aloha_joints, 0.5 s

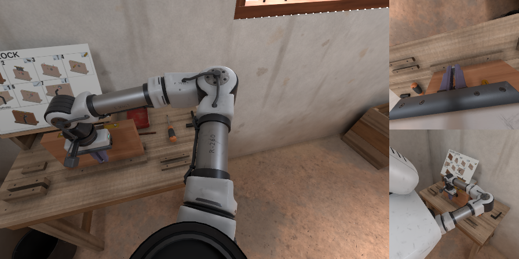R joints 20 104 -92 116 -83 82 -95, 604 275 152, 9 1 -100, -18 98 0, 7. Torso joints 690. Base. Camera 250 -7 642, 68 -6 -73, -9 -100 0
[0.350, 1.812, -1.603, 2.024, -1.453, 1.434, -1.650, 0.06, 0.690, 0.000, 0.000, 0.000]

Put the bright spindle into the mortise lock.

[0.326, 1.799, -1.620, 1.901, -1.458, 1.440, -1.749, 0.00, 0.690, 0.000, 0.000, 0.000]
